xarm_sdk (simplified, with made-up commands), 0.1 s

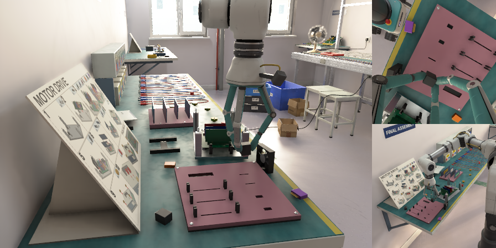R 477 -140 96, 1 -2 -100, 99 -15 2, 11, tips 0 -24 198, 3 5 198, -3 4 199. Base. Camera 762 423 361, -25 -91 -32, -96 27 -1
arm.set_servo_cartesian([477.1, -139.9, 96.3, 179.0, 1.0, 81.2])
arm.set_gripper_position(51)
arm.move_thumb(0.0, -23.9, 198.5)
arm.move_index(3.2, 4.5, 198.4)
arm.move_middle(-3.4, 4.5, 198.5)
base.move(0.0, 0.0, 0.0)

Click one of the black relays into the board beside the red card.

arm.set_servo_cartesian([474.8, -209.9, 116.1, 178.0, 0.9, 79.7])
arm.set_gripper_position(277)
arm.move_thumb(0.0, 14.9, 183.0)
arm.move_index(-38.8, -22.2, 169.1)
arm.move_middle(38.9, -22.3, 168.8)
